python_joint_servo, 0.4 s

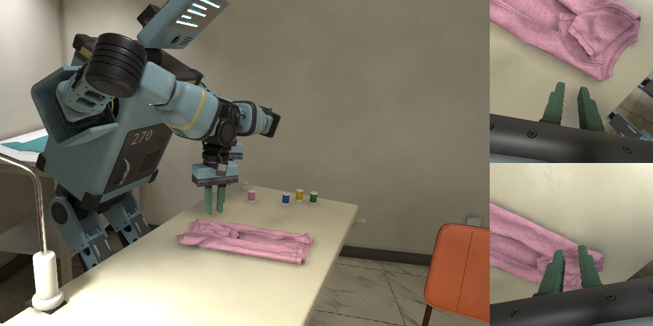R joints 143 34 -129 120 -80 58 -63, 420 -161 900, 0 1 -100, -65 -76 -1, 20. L joints 96 27 -78 130 72 -96 35, 348 45 904, 8 -14 -99, -90 -44 -1, 20. Torso joints 413. Base. Camera 857 -1044 1303, -36 89 -27, 92 39 5
right.servo_j([2.503, 0.585, -2.260, 2.101, -1.395, 1.021, -1.106])
right.gripper.move(0.020)
left.servo_j([1.681, 0.467, -1.369, 2.274, 1.253, -1.671, 0.615])
left.gripper.move(0.020)
torso.move(0.413)
base.move(0.000, 0.000, 0.000)

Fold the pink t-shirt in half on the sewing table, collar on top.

right.servo_j([2.494, 0.593, -2.253, 2.120, -1.414, 1.020, -1.054])
right.gripper.move(0.048)
left.servo_j([1.675, 0.464, -1.375, 2.282, 1.240, -1.663, 0.613])
left.gripper.move(0.042)
